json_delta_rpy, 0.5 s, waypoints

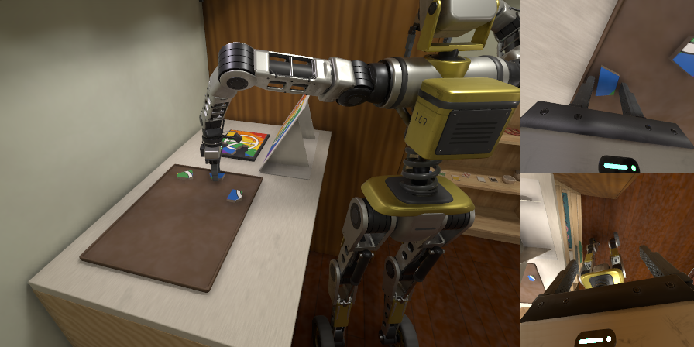R 321 -118 1258, 0 0 -100, 0 -100 0, 110. L 195 608 886, -1 0 -100, -100 4 1, 45. Base. Camera -667 501 1441, 84 -5 -54, -6 -100 0

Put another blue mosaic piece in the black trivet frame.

{"right": {"rotation": {"roll": 0.0, "pitch": 0.0, "yaw": -0.1}}, "left": {"position": {"x": -0.2, "y": 0.0, "z": 2.8}, "grip": 0.21}, "base": {"forward": -0.5, "left": 0.2, "turn_left": 0.0}}
